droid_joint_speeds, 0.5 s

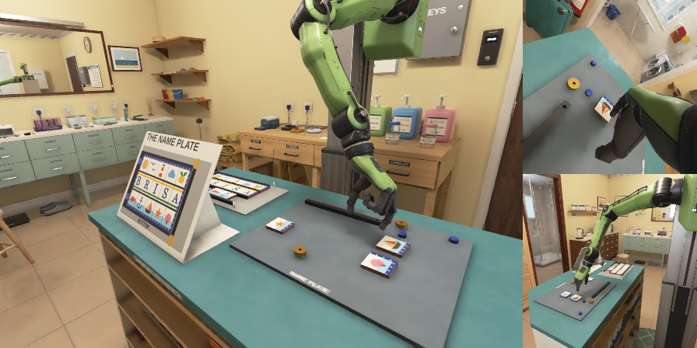R joints -56 71 85 -9 63, 207 -584 67, -16 -25 -95, 99 -5 -15, 43, tips 15 7 124, 15 86 126, 7 44 74, -10 41 66. Torso joints 933. Base. Camera 405 -1162 367, -63 71 -32, 75 66 -3

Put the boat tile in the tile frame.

[0.00, 0.00, 0.00, 0.00, -0.01, 0.56, 0.000, 0.000, 0.000, 0.000, 0.000, 0.000, 0.000, 0.000, 0.000, 0.000, 0.000, 0.000, 0.000, 0.102, 0.000, 0.003]
